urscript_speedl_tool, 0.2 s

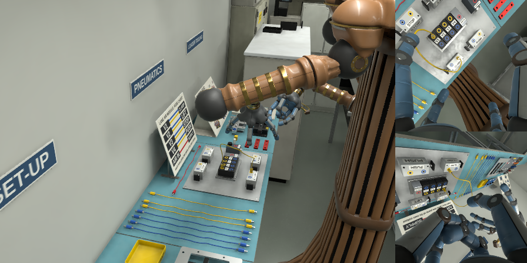R 418 772 1706, -58 62 -54, -46 -79 -41, 0, tips 0 23 144, 30 0 179, 0 -22 106, -30 0 179. L 273 772 1549, 9 94 33, 24 -34 91, 151, tips 0 116 176, 115 0 177, 0 -54 179, -116 0 177. Base. Camera 1071, 1 44 90, 100 -2 0

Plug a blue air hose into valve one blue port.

speedl(in_tool([-0.002, -0.002, -0.001, 0.00, 0.00, 0.00]), a=5) # right
rq_move(255) # right
set_thumb([0.000, 0.000, 0.000]) # right
set_index([0.000, 0.000, 0.000]) # right
set_middle([0.000, 0.000, 0.000]) # right
set_ring([0.000, 0.000, 0.000]) # right
speedl(in_tool([0.034, -0.137, -0.024, 0.14, -0.02, 0.04]), a=5) # left
rq_move(95) # left
set_thumb([0.000, -0.100, 0.010]) # left
set_index([0.154, 0.000, -0.098]) # left
set_middle([0.000, 0.052, -0.022]) # left
set_ring([-0.150, 0.000, -0.100]) # left
set_base([0.000, 0.000, 0.00])
